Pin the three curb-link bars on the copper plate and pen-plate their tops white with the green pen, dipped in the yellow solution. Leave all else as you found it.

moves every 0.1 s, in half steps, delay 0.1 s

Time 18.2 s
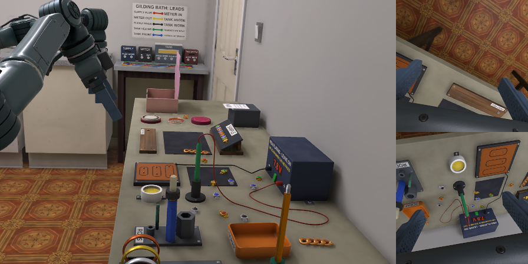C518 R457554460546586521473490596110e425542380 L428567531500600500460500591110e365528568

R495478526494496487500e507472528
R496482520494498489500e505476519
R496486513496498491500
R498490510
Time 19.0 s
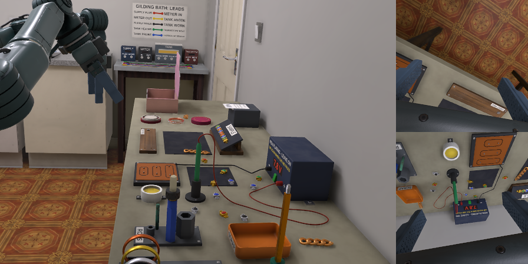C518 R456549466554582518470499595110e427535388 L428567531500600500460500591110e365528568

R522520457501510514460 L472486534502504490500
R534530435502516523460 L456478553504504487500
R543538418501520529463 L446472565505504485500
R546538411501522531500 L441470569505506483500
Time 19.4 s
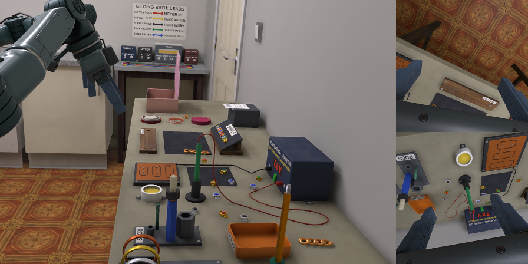C518 R461554455545588515479494598074e425537382 L420564540508600502462501592110e357527576

R542538414499522528500 L439470570505506483500
R533530431498518522500 L438470572505506483500
R525522452497512516500 L440470573505506485500
R512510476499506508500 L440470573507506485500
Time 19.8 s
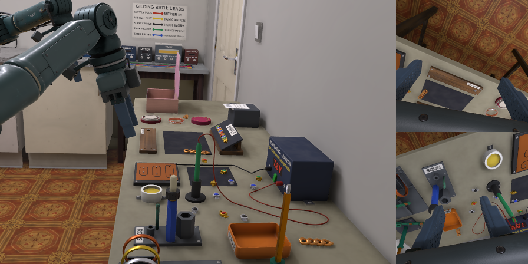C518 R469561438528595510495491599051e422541374 L407557555522597505467503594110e337528588

L438470572507506485500
L438470572507506483500e400512517
L440470573507506483500
L441470571507506483500
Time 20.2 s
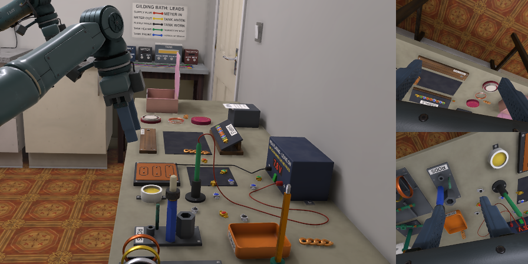C518 R470562436526596509496492600051e421541373 L393551571535593509472502596110e315531593

L439468570507506483500
L438468572507504485500
L438468572507504485500
L441470571507506483500
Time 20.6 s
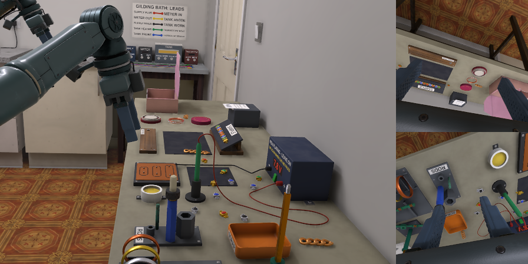C518 R470562436527596509496492600051e421541373 L379544587547587511476500597110e295537593

L444470565509506485500
L454476553506504489500
L469484537503502492500
L484492520503500494500
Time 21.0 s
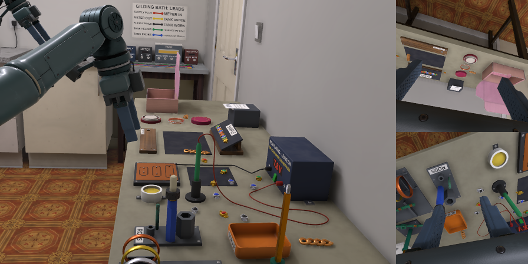C518 R470562436527596509496492600051e421541373 L368538600557581513480498598110e281542590

hold
hold
hold
hold
hold
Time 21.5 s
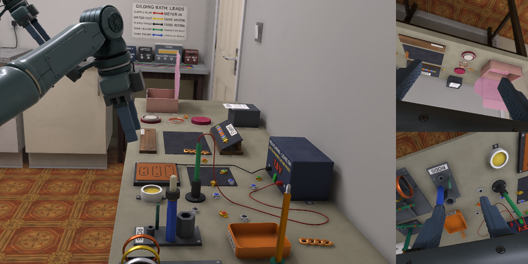C518 R470562436527596509496492600051e421541373 L367537602558580514479497598110e279543589

B505497503
B515491508
B526484514
B535478520
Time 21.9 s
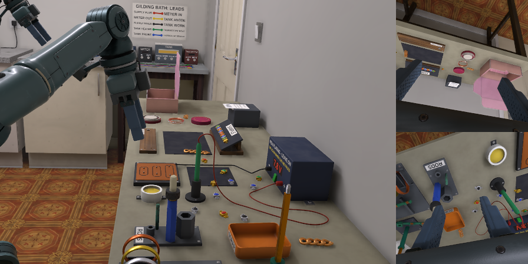C518 R475562438527596509495492600051e425541374 L369537602558580515478497597110e281543588

B543474524
B549471527
B552468529
R502502500 B554467530
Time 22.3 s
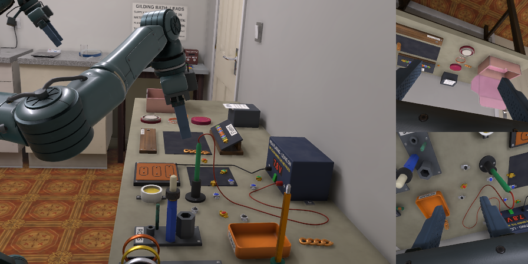C518 R499562447526596511487492599051e452541379 L381537602556580520470497595110e293543582

B553468529
B551470528
B546473526
B539477522
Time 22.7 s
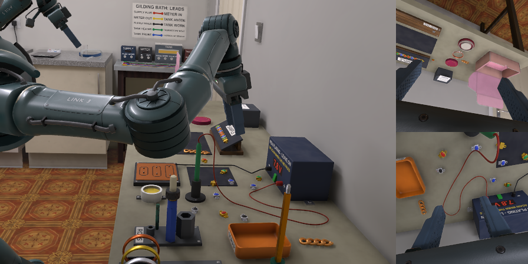C518 R527562460524596514479492597051e486541388 L395537604554580525462497592110e309543576

B530481517
B520487512
B510494506
hold
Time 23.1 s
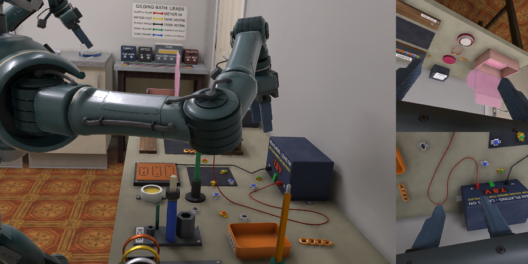C518 R541563468524596515474492596051e506541395 L403537605553580527458497591110e319543573

hold
hold
hold
hold
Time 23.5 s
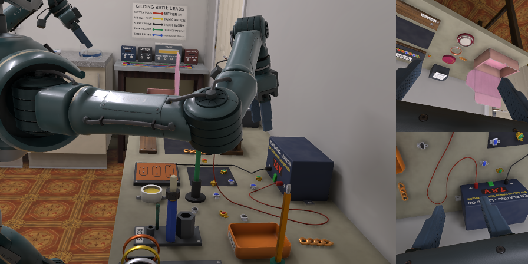C518 R540562468524596515474492596051e507541395 L402537605553580527458497591110e319543573

hold
R509514485500502502500
R520532469499506506500
R530548455496510509500
R536558446496512511500
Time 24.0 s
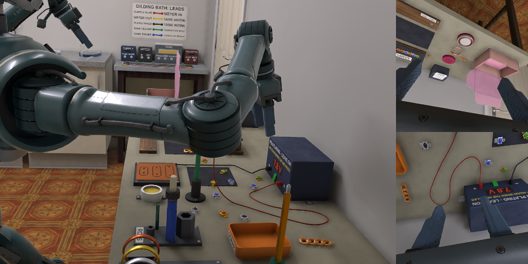C518 R542566465522597514476492597051e506543393 L402537605553580527458497591110e320543573

R539564440496512511500
R540564438496512511500
R540562438494512511500
R540562438494512511500
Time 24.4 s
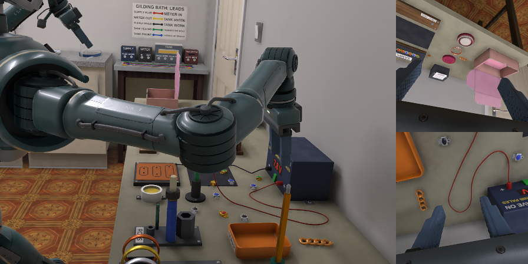C518 R551579452514599509486493599051e504547387 L402537605553580527458497591110e320543573

R541564438494512511500
R540564438494512511500
R539562440494512511500
R537558442494512509500
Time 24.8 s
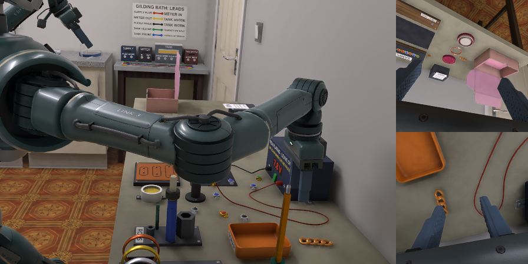C518 R560593438506600504495496600051e503550385 L402537605553580527458497591110e320543573

R530546455495510507500
R520532469495506503500
R509516483498504502500
R503504494
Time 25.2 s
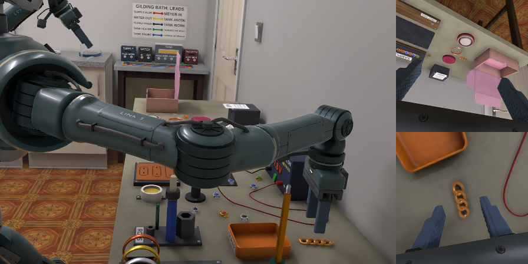C518 R566603428500600500503500600051e504552387 L402537605553580527458497591110e320543573

hold
hold
hold
hold
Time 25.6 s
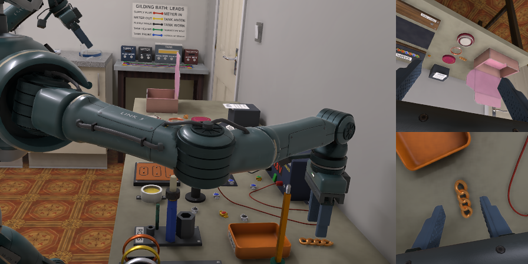C518 R567604427500600500504500600051e504553387 L402537605553580527458497591110e320543573

R506522503500500500482
R509544504
R506546503
R502536500
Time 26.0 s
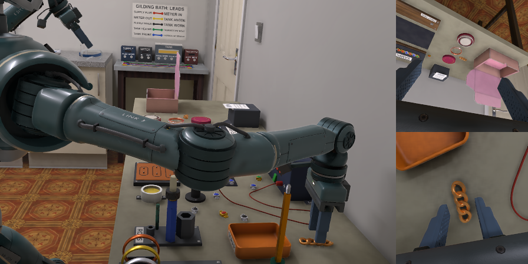C518 R568610428500600500504500600033e504554388 L402537605553580527458497591110e320543573

R500520500
hold
hold
R500502500500500500481
hold
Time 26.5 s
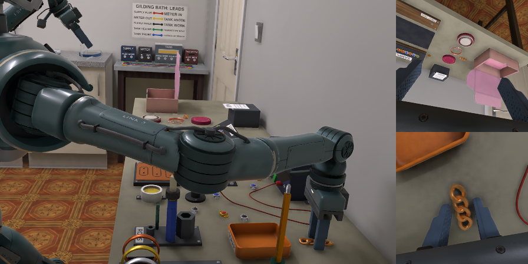C518 R568613428500600500504500600033e504556389 L402537605553580527458497591110e320543573

hold
R500502498498500500500
hold
hold
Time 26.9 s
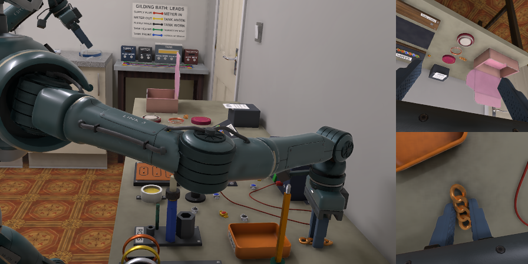C518 R568613428500600500504500600021e504556389 L402537605553580527458497591110e320543573

R500476498
R500446498498500500504
R498416502500502500500
R487400504500504500500
